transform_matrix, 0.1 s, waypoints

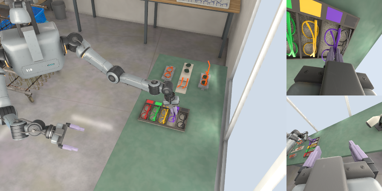R 695 69 269, 49 82 -32, 76 -57 -30, 94. L 606 709 79, 23 23 -95, 60 73 32, 9. Base. Camera 1469 29 1262, -64 33 -69, 44 90 2
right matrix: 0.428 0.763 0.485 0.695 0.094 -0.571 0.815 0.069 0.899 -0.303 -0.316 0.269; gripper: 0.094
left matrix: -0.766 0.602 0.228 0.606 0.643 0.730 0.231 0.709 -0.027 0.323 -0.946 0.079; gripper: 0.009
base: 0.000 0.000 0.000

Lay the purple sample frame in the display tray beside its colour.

right matrix: 0.433 0.758 0.487 0.694 0.085 -0.573 0.816 0.070 0.898 -0.312 -0.312 0.268
left matrix: -0.764 0.604 0.227 0.606 0.645 0.728 0.234 0.708 -0.024 0.325 -0.945 0.077; gripper: 0.007
base: 0.000 0.000 0.001
